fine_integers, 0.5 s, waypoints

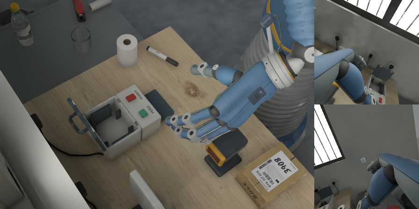R 696 -74 423, 3 82 -58, 96 14 24, 154, tips 26 -17 196, 37 167 199, 7 168 200, -22 168 194. L 473 641 315, 71 -29 -64, -24 -96 18, 134, tips 27 5 199, 37 -155 200, 7 -155 200, -22 -156 194. Camera 523 1164 1157, 2 -50 -87, -99 -15 6
69582,-7447,42347,-14526,-19063,-10115,15360,2631,-1731,19637,3711,16702,19851,696,16783,19960,-2207,16840,19372,47314,64113,31462,26208,-2137,11761,13448,2660,518,19853,3689,-15495,20013,710,-15546,19953,-2195,-15628,19363

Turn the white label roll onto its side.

69589,-7594,42315,-14516,-19060,-10109,15360,2630,-1731,19637,3712,16702,19851,695,16783,19960,-2208,16840,19372,59462,54482,23645,26645,-2108,12690,13480,2676,558,19848,3688,-15525,20007,708,-15543,19952,-2201,-15603,19366
